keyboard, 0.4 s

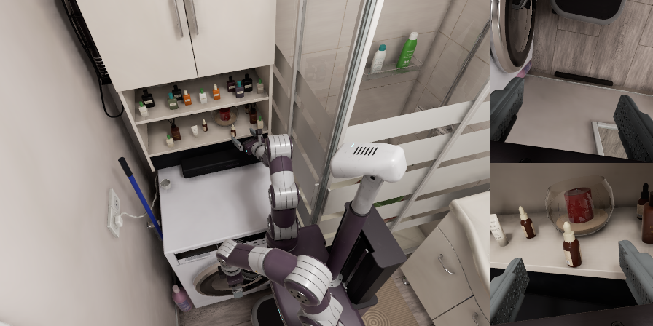R -54 1009 1049, -54 16 83, 84 0 54, 94. L -82 1062 378, 0 100 0, 24 0 -97, 94. Camera 2062, -3 76 65, 100 4 0

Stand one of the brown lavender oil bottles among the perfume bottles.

R> a15 f9 w23 k1 q2 l2 x42
